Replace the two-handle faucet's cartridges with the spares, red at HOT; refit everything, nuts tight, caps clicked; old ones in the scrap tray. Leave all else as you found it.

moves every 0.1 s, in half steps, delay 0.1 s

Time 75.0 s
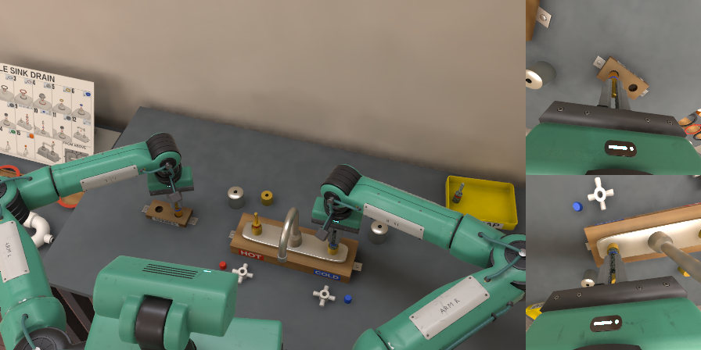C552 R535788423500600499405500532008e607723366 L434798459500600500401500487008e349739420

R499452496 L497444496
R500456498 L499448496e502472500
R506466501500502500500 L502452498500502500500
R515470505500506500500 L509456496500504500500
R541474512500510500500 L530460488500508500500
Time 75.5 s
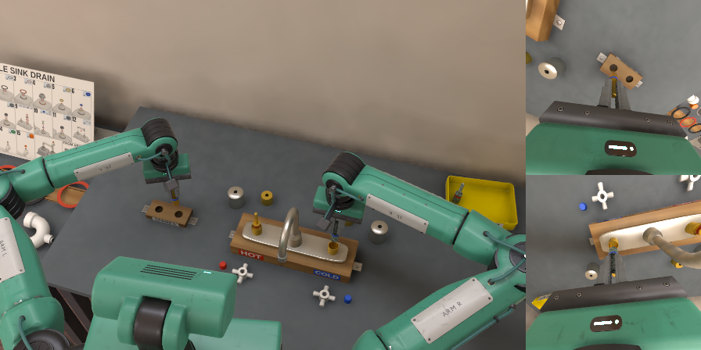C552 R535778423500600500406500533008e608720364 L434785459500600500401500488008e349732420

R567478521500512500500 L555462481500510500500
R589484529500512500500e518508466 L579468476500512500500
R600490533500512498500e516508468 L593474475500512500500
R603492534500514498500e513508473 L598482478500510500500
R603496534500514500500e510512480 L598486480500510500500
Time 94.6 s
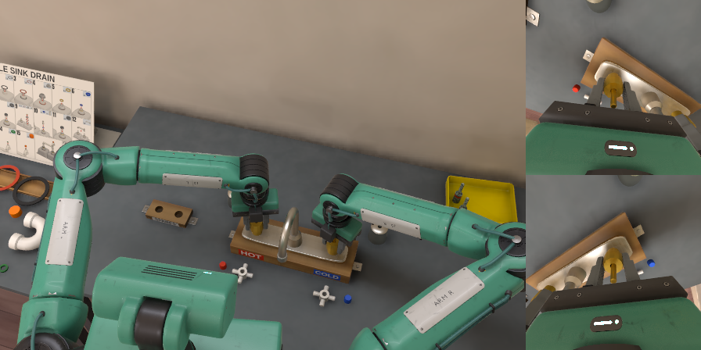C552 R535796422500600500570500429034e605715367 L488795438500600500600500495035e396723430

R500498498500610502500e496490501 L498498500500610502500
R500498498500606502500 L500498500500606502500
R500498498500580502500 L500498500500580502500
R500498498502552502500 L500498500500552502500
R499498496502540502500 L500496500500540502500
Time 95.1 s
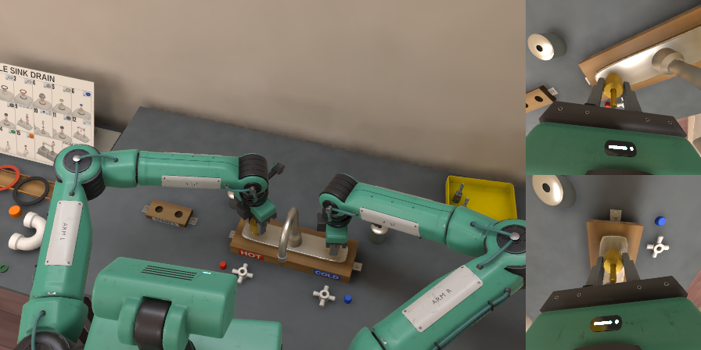C552 R535796422501600500488500401034e604713367 L488795438501600500558500418035e395727431

R499498496502538502500e498494500 L500496500500538502500e504498499
R499498496500536502500e491482504 L500496500500536502500
R497498496500524500510e478444504 L500496500500526500510
R499498496502476500509e492482502 L500496500502476500508
R499496496502424500500e510526498 L498498498502424500500
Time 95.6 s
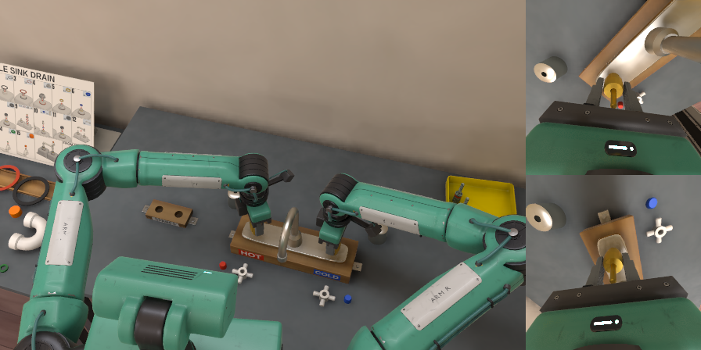C552 R535796422500600500457500410035e602707367 L488795438501600500529500404044e395727431

R502498498500398500500 L499500496500396502500
R500498500500392500500 L499498496500390500500
R496498499500390498500e503510504 L498498498500390500500
R495498497502390498500 L496498499500390500500
R498498498502390498500e500506502 L498498498502392500500e508482498
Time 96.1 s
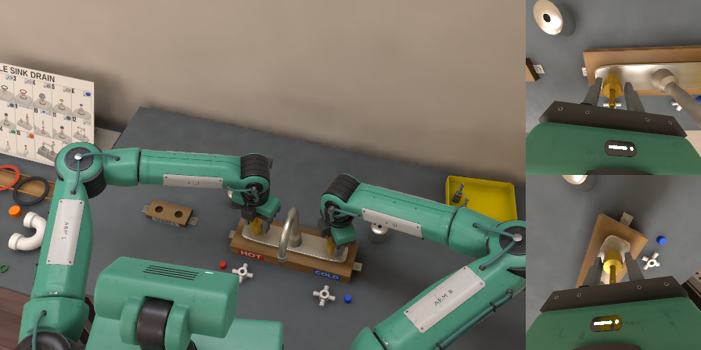C552 R535796422500600500538500408043e604712367 L488795438500600500591500458043e396724431

R500498498500390500500 L498498498502390500500
R498496498500390500500 L498498498502390500500
R498498498500390500500e502508502 L498500498500390498500
R498498498502390498500 L498496498500390498500
R498498498502390498500 L498496498500390500500
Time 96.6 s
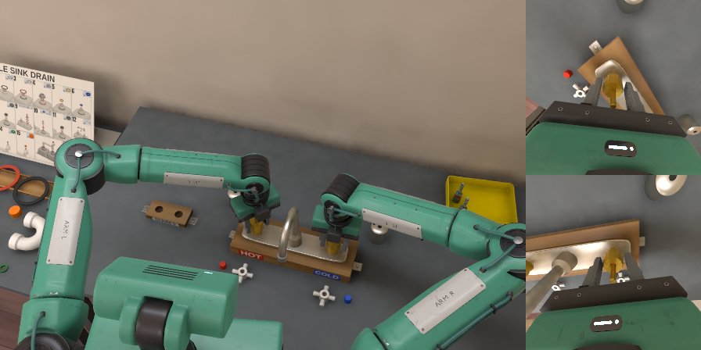C552 R535796422499600500598501481043e605715366 L488795438500600500585500552043e397720430

R497498496500390498500e501508504 L498498498500390500500
R500498498500404500460 L500498498502404500460
R498498498500478500460 L498498498500478500460
R498498498500558500460e496494503 L498498498500558500465e498506502
R498498498500602500490 L498498498500602500500
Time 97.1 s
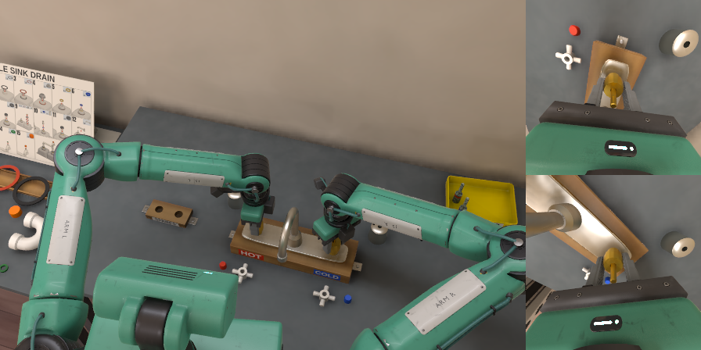C552 R535796422500600500585501553034e605716367 L488795438500600500527500596035e398717429

R498498498500610502490e496488501 L498498498500610500500
R498498498500610502490 L498498500500610500500
R498498498500610502500 L498498500500610500500
R500498498500610502500e495492503 L498498500500610500500
R500498498500608502500 L498498500500610502500
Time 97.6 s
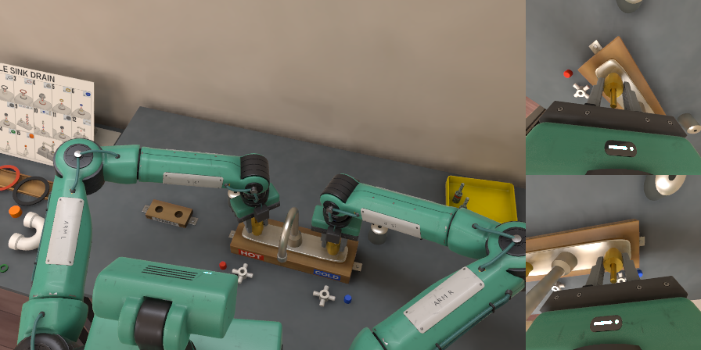C552 R535796422500600500592500461034e605714367 L488795438500600500594500534035e397721430

R500498498500610502500 L498498500500610502500
R500498498500610502500 L498498500500610502500
R500498498500610502500e498492500 L498498500500608502500
R500498498500606502500 L500498500500604502500
R500498498502584502500 L500498500500584502500
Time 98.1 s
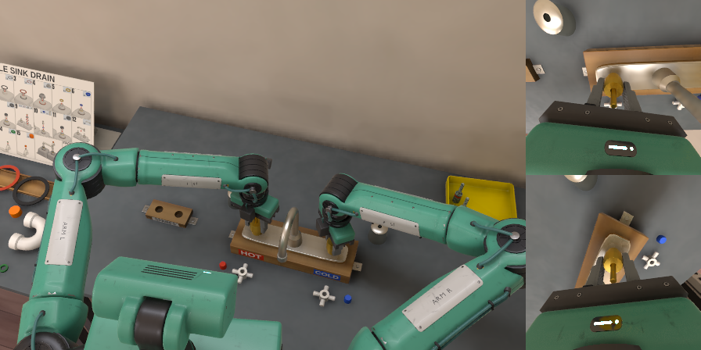C552 R535796422501600500519500402034e604712367 L488795438501600500580499441035e395725431

R500498498502560502500 L500498500500562502500
R499498496502548502500e496494501 L500498500500550502500
R499498496502546502500e492482502 L500498500500546502500
R499498496502540502500e476446503 L500498500500538502500
R499498496502524502500 L500498500500522502500
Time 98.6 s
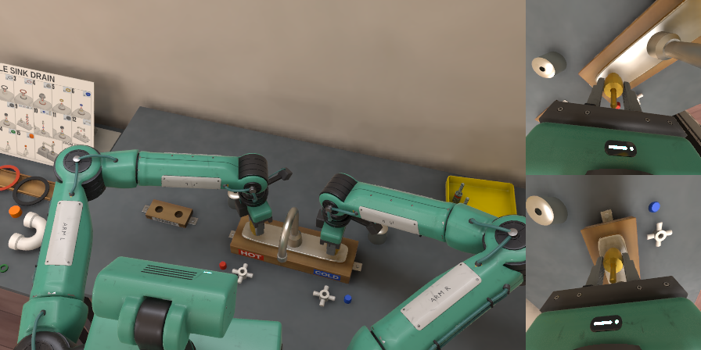C552 R535796422500600500462500408034e603709367 L488795438501600500534500406035e395727431

Re488476500
hold
L500498500502500500500
hold
hold
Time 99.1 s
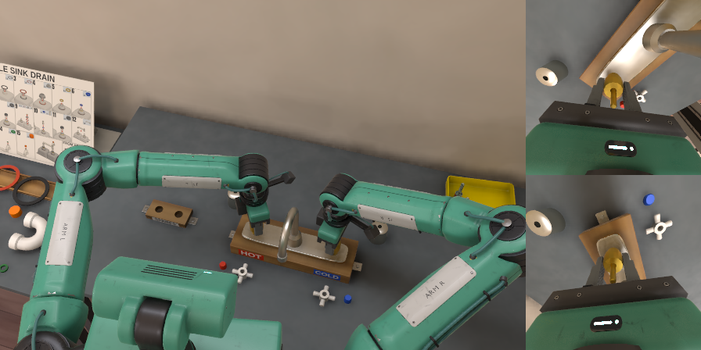C552 R535796422500600500452500412034e600702368 L488795438500600500524500403035e395727431

hold
R498498498500492500510 L500498498502492500510
R498498498500456500509e519546502 L500498498502456500508
R498498498502416500500e528564498 L500498498502414500500
R502500498502394500500 L500500498502394500500
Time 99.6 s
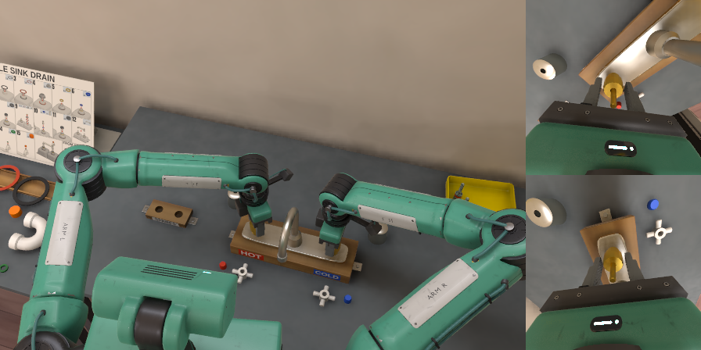C552 R534796422500600500471500404043e601705368 L488795438500600500543500410043e395727431

R500498498502390498500 L498498498500392500500e504482497
R495498497502390498500 L496498499500390500500
R495498497500390500500 L498496498502390500500
R500498498500390500500e500508502 L500498498502390500500
R500498500502392498500 L498498498502390500500
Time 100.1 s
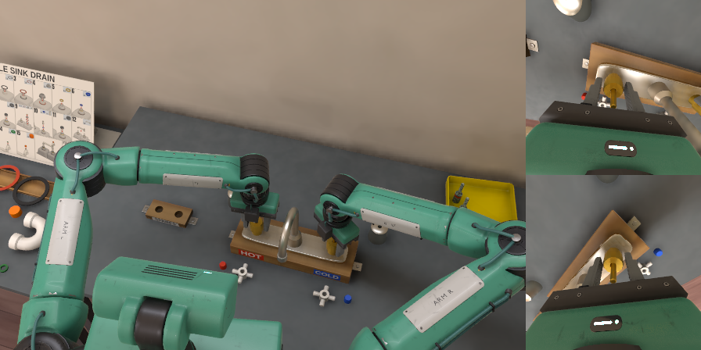C552 R534796422499600500564500423043e604713367 L488795438500600500599500486043e396723430

R498496498502390498500 L496498499500390500500
R497498496500390498500e501510504 L498498498500392498500
R498498498500390500500 L500498498502390498500
R498498498500392500500e502506502 L498498498502390500500
R500498498500390500500 L498498498500390500500
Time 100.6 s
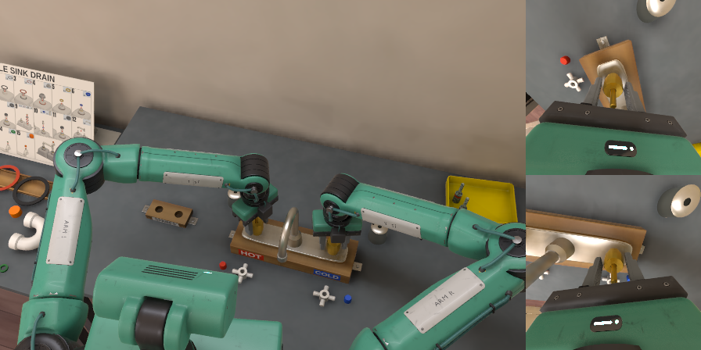C552 R535796422499600500599501510043e605715367 L488795438500600500566500575043e397720430

R500498498502404500460 L498498498500406500460
R498498498502476500460e498500502 L498498498500478500460
R498498498500558500462 L498498498500558500490
R498498498500602500500 L498498498500600500490
R498498498500610500500e496492503 L498498498500610500490
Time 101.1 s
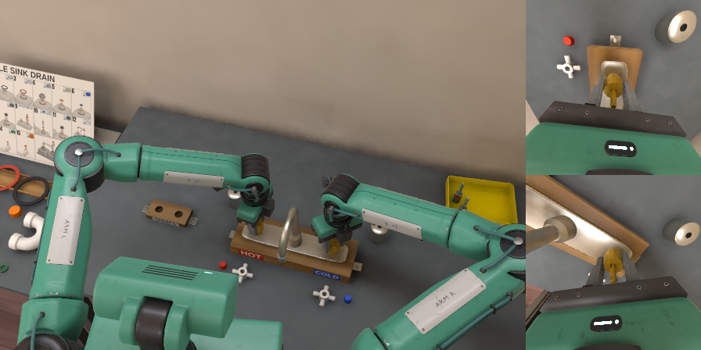C552 R535796422500600500595500530034e605716367 L488795438500600500551500586034e397718429

R498498498498612502500 L498498498500610500500
R498498498498610502500e495490503 L498498498498610500500
R498498498500610502500 L498498498498610502500e500512502
R498498498500610502500 L498498498498610502500
R498498498501610504500 L498498498498610502500
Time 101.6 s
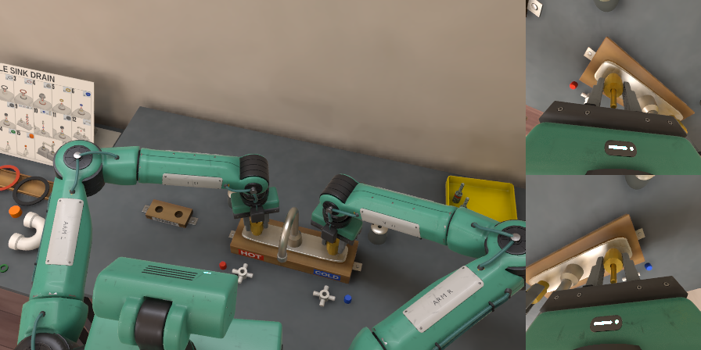C552 R535796422501600500577500437034e604713367 L488795438500600501600500505034e396722430

R498498498501610504500e498494500 L498498498500610502500
R498498498501610504500 L498498498500610502500
R498498498501606504500 L498498498500606502500
R498498498503582504500e500496498 L498498498500582502500
R498498498503560504500 L498498498500558502500
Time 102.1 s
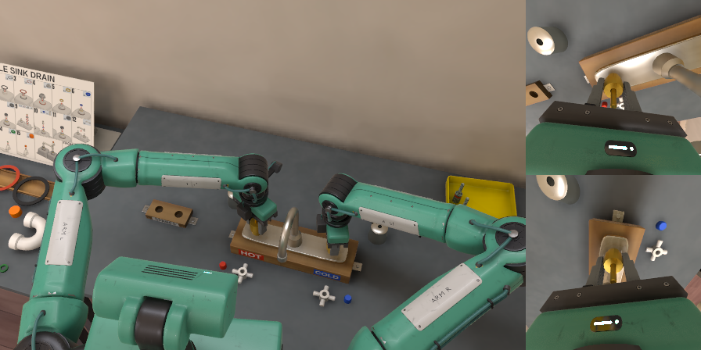C552 R535796422501600499493500400034e603711368 L488795438501600500562499421034e395726431

R498498498503546504500 L498498498500546502500
R498498498502542502500 L498498498500544502500
R496498499502534502510e480456504 L498498498500536502510
R498498498502488502509e492480502 L498498498500486502508
R498496498502432502500e513524495 L498498498500430502500
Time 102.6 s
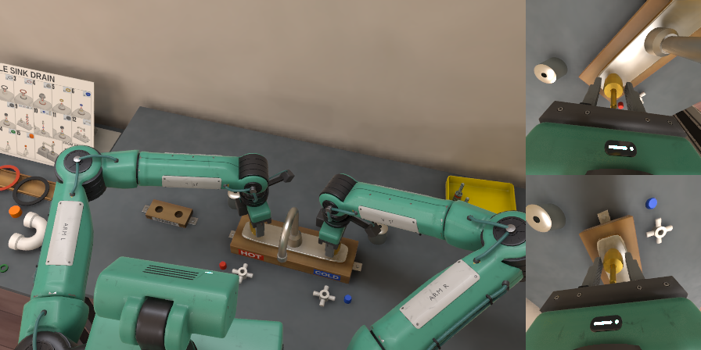C552 R535797422501600500458500409043e601707368 L488795438501600500530500405044e395728431

R501500496500398500500e522556498 L500500498502398500500
R502498498502390500500 L502498498502390500500
R498498498502390500500 L498496498500390500500e504484497
R496498499502390498500 L496496499500390500500
R498498498502390498500 L496498499502390500500
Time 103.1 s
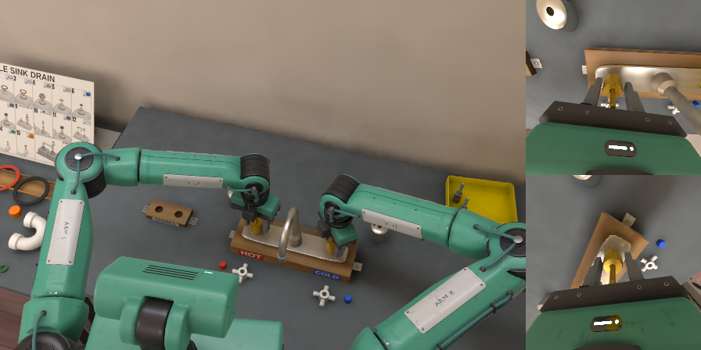C552 R535797422499600500545501411043e605714366 L488795438500600500594500465042e396724431

R498498498500390498500 L498498498502392500500
R500498498500390500500 L500498498500390500500
R498498498500392500500e499506504 L498500498500390498500
R498498498500392500500 L498500498502390498500
R496496499502390498500 L498498498502390500500
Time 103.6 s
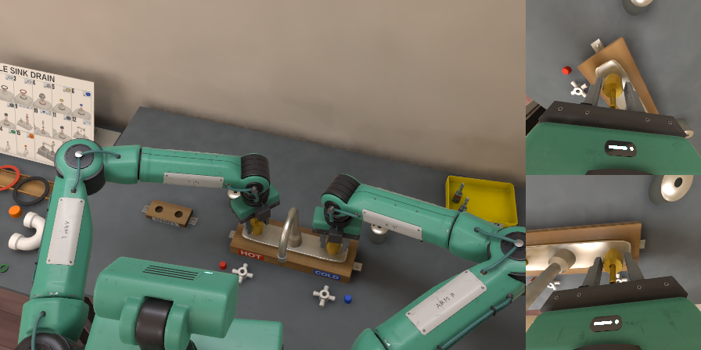C552 R535797422499600500599501488043e606717366 L488795438500600500581500559042e397721430

R497498496502390498500e500506502 L498496498500392500500e509480496
R499498496500400500460 L498498498500400500460
R500498498500468500460 L498498498500468500460
R498498498500552500465e498496502 L497498496500552500462
R498498498500598500500 L498498498500600500500
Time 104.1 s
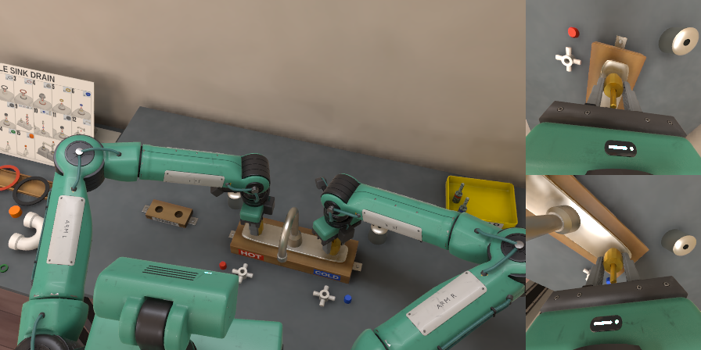C552 R535796422500600500588500548034e606719367 L488795438499600500532500595034e398717429

R498498498500610502500 L498498498500610500500
R498498498500610502500e496494503 L498498498500610500500
R498498498500610502500 L498498498498610500500
R498498498500610502500 L498498498498610500500
R498498498500610502500e500496500 L498498498498608502500
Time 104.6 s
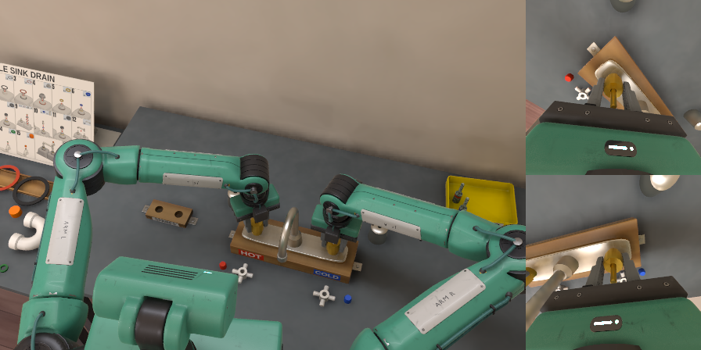C552 R535797422500600500589500455034e605717367 L488795438500600500596500526034e396721430

R498498498500610502500 L498498498500610502500
R498498498500610502500e496494503 L498498498500610502500
R500498498500610502500 L498498498500610502500
R500498498502606502500e496490501 L498498498500606502500
R500498498502580502500 L498498498500580502500
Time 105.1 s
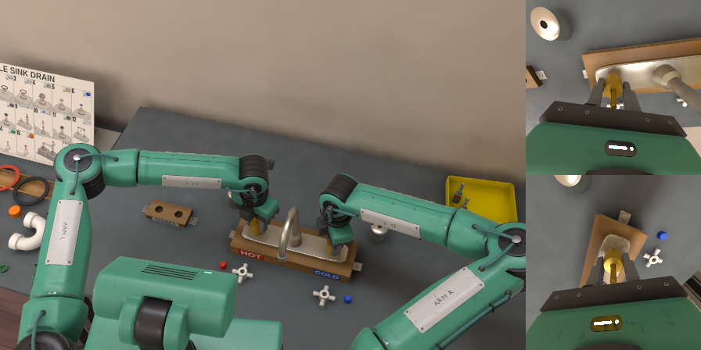C552 R535797422500600500511500401034e605715367 L488795438501600500575500434034e395726431

R500498498502548500500 L498498498500548502500
R500498498502530500500 L498498498500530502500
R500498498502526500500 L498498498500528502500
R500498498502526500500 L498498498500526502500
R500498498502526500500 L498498498500526502500
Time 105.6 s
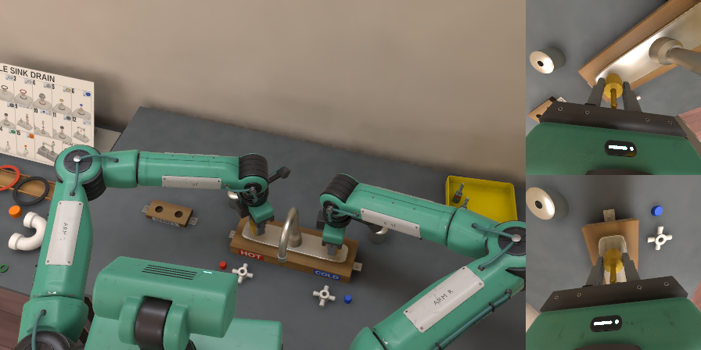C552 R535797422500600500471500404034e604714367 L488795438501600500543500410034e395727431

R497498496500526500500e491482506 L498498498500526502500
R495500497500524500500e464422511 L498498498500526500500
R497498496500518500500e457408509 L498498498502518500500
L498498498502508500500
R499498496
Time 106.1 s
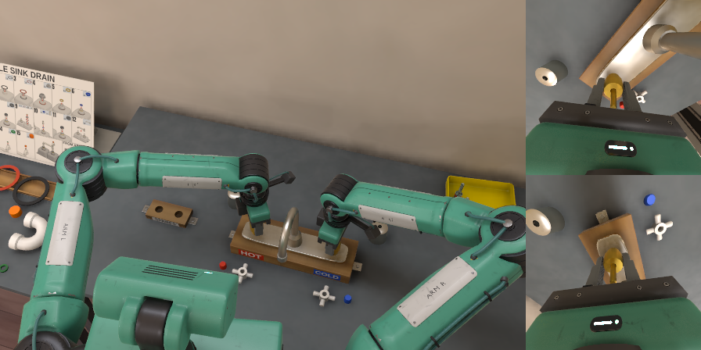C552 R535797422499600500452500412034e600703368 L488795438501600500524500403034e395728431

hold
R499498496502498498510 L498498498500498500510
R497498496502468498509e513532504 L498498498500468500509
R497498496502426498500e533576500 L498498498502426500500
R502498498500398498500e531578500 L500498498502400500500e508484498
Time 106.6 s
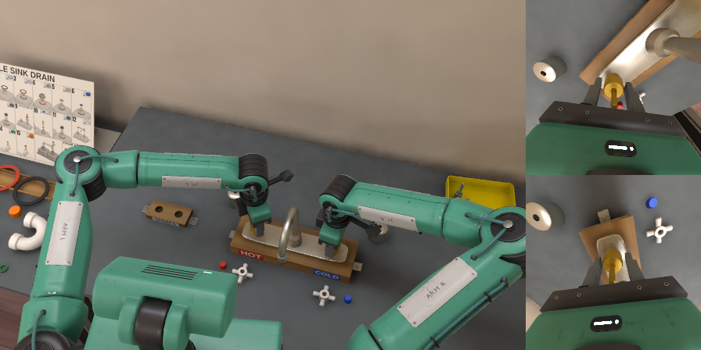C552 R534796422500600500466500406043e600703367 L487795438501600500539500408043e395728431

R502498500500390498500 L500500498500392500500
R498498500502390498500 L498498498500390500500
R496498499502390500500e500508502 L496498499500390500500
R497498496500390500500 L498498498502390500500
R500498498500392500500 L498498498502390500500
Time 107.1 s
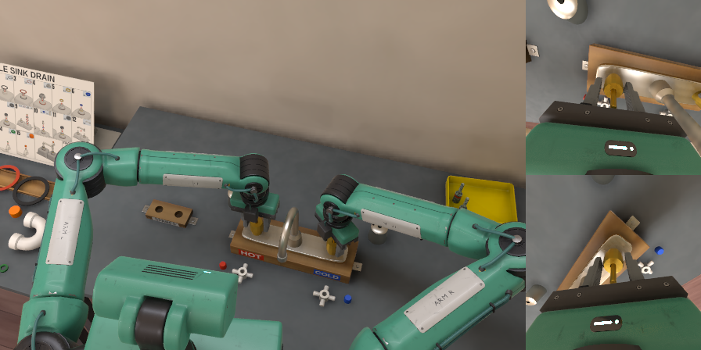C552 R535797422500600500559500419043e605714367 L488795438500600500598500480043e396724431

R500498498502390498500e499508504 L500498498500390500500
R498498498502390498500 L498498498500392500500
R495498497500390498500 L498498498502390500500e509480496
R498498498500390500500 L498498498502390500500
R500498498500392500500e500506502 L498496498500390498500
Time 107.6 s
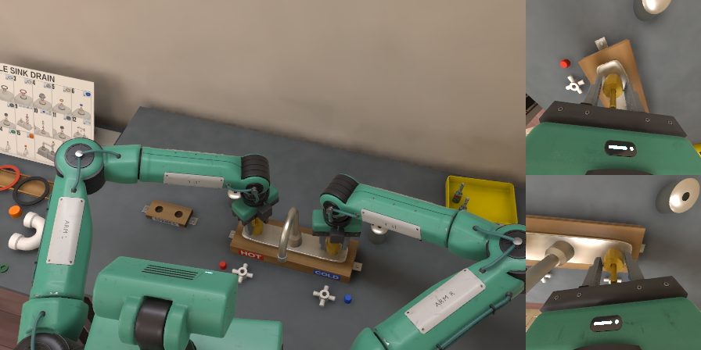C552 R534797422500600500600500505043e605717367 L488795438499600500571500571043e397720430

R500498498500394500460 L497498496500394498460
R498498498500454500460 L498498498500456500460
R498498498502542500490e496496503 L498498498500542500460
R498498498500598500490 L498498498500598500500
R498498498500614500490 L498498498500614500500
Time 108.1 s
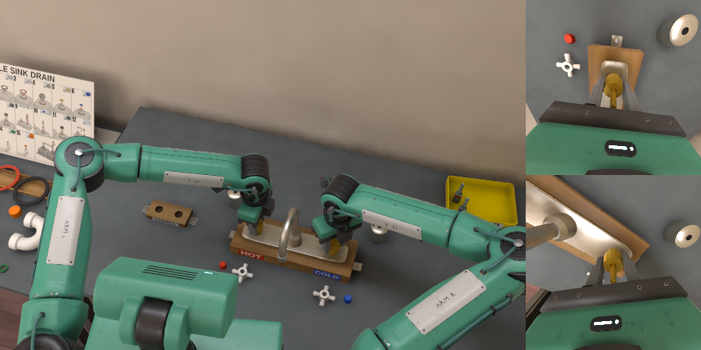C552 R535797422500600500594500533034e606717367 L488795438500600500547500588034e397718429

R498498498500616502500e498492500 L498498498500616500500
R498498500500618502500 L498498498500618500500
R498498500500618502500 L498498498500618502500
R498498500500616502500e496494503 L498498498500616502500
R498498500500618502500 L498498498498618502500
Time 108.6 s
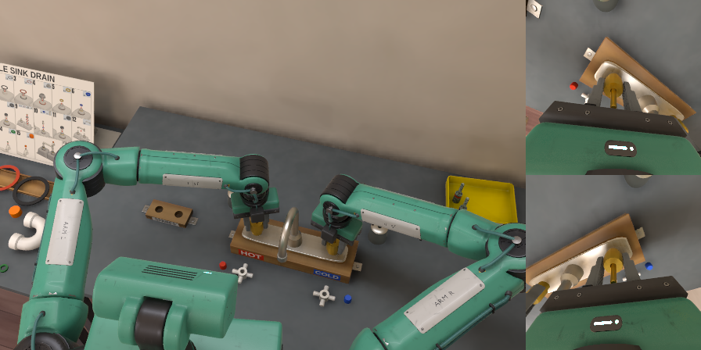C552 R535797422500600500576500435034e605716367 L488795438500600501600500503034e396723430

R500498498500616502500 L498498498498616502500
R500498498502600502500e496492501 L498498498500600502500
R500498498502580502500 L498498498500580502500
R500498498502566502500 L498498498500566502500
R500498498502562500500 L498498498500562502500
